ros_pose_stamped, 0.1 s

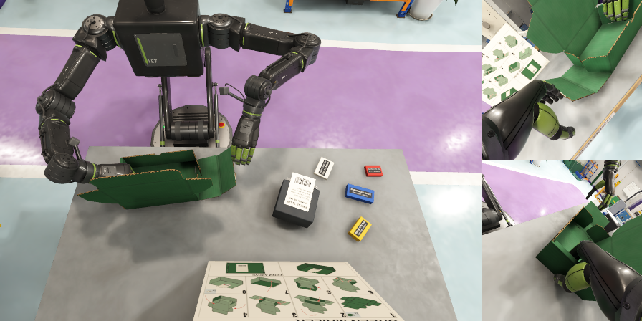R 549 -111 817, 1 2 -100, -26 96 1, 3, tips 15 34 124, 18 53 125, 5 52 124, -13 48 122, -27 50 109. L 471 274 872, 4 -2 -100, -93 37 -4, 66, tips 15 -6 125, 19 -86 125, 4 -88 125, -13 -88 122, -28 -90 109. Base. Camera 922 244 1657, -46 3 -89, 5 100 2
right_pose: {position: {x: 0.5494, y: -0.1106, z: 0.8172}, orientation: {x: -0.134, y: 0.991, z: 0.008, w: 0.006}}
right_gripper: {position: 0.0035}
right_thumb: {thumb_x: 0.0152, thumb_y: 0.0339, thumb_z: 0.1240}
right_index: {index_x: 0.0185, index_y: 0.0530, index_z: 0.1250}
right_middle: {middle_x: 0.0049, middle_y: 0.0516, middle_z: 0.1240}
right_ring: {ring_x: -0.0129, ring_y: 0.0484, ring_z: 0.1219}
right_little: {little_x: -0.0274, little_y: 0.0504, little_z: 0.1087}
left_pose: {position: {x: 0.4712, y: 0.2741, z: 0.8722}, orientation: {x: -0.562, y: 0.827, z: -0.018, w: 0.013}}
left_gripper: {position: 0.0663}
left_thumb: {thumb_x: 0.0152, thumb_y: -0.0057, thumb_z: 0.1247}
left_index: {index_x: 0.0188, index_y: -0.0861, index_z: 0.1251}
left_middle: {middle_x: 0.0039, middle_y: -0.0880, middle_z: 0.1254}
left_ring: {ring_x: -0.0126, ring_y: -0.0883, ring_z: 0.1216}
left_little: {little_x: -0.0278, little_y: -0.0904, little_z: 0.1086}
base: {forward: 0.0000, left: 0.0000, turn_left: 0.000}

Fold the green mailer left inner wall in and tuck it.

right_pose: {position: {x: 0.5508, y: -0.1116, z: 0.8094}, orientation: {x: -0.132, y: 0.991, z: 0.006, w: 0.005}}
right_gripper: {position: 0.0000}
right_thumb: {thumb_x: 0.0185, thumb_y: 0.0612, thumb_z: 0.1125}
right_index: {index_x: 0.0194, index_y: 0.0383, index_z: 0.1186}
right_middle: {middle_x: 0.0049, middle_y: 0.0476, middle_z: 0.1220}
right_ring: {ring_x: -0.0119, ring_y: 0.0448, ring_z: 0.1200}
right_little: {little_x: -0.0275, little_y: 0.0503, little_z: 0.1087}
left_pose: {position: {x: 0.4793, y: 0.2519, z: 0.8938}, orientation: {x: -0.492, y: 0.870, z: -0.036, w: 0.020}}
left_gripper: {position: 0.0678}
left_thumb: {thumb_x: 0.0153, thumb_y: -0.0058, thumb_z: 0.1248}
left_index: {index_x: 0.0209, index_y: -0.0884, index_z: 0.1259}
left_middle: {middle_x: 0.0039, middle_y: -0.0878, middle_z: 0.1254}
left_ring: {ring_x: -0.0126, ring_y: -0.0884, ring_z: 0.1216}
left_little: {little_x: -0.0276, little_y: -0.0895, little_z: 0.1088}
base: {forward: 0.0000, left: -0.0001, turn_left: -0.001}
